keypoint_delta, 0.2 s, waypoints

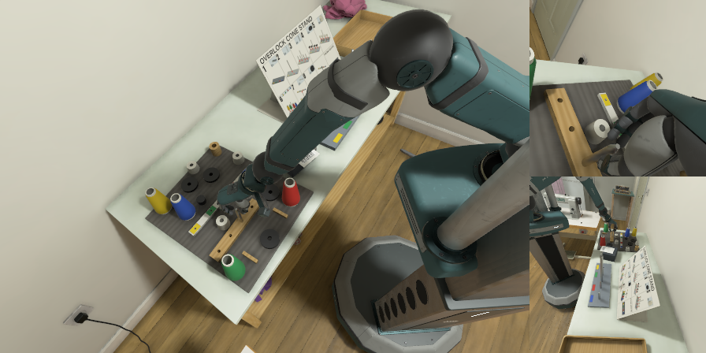R -167 735 364, -1 100 0, -99 -1 10, 22, tips 15 28 124, 21 65 126, 4 65 125. Base. Camera 1636, -10 83 54, 99 11 0

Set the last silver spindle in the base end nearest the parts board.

R501525500495500501504500500t500500500i500500500m500500500 B500500500
